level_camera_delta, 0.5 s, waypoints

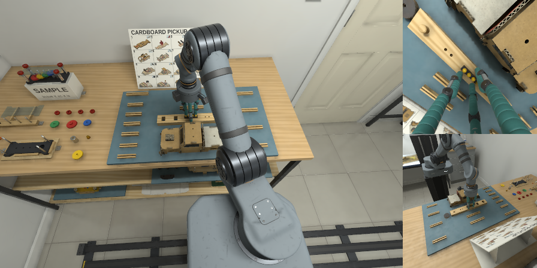R -51 720 578, 0 100 0, 6 0 -100, 38. Base. Camera 775, 0 84 54, 100 0 0

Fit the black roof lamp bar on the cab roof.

R500500500500500499479 B500500500
